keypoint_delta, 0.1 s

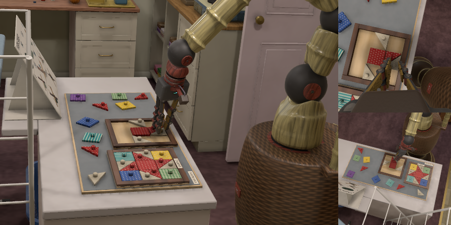R 36 747 1662, -14 96 26, 88 0 47, 22. Camera 795, 3 39 92, 100 -8 0

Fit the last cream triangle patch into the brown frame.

R500500500
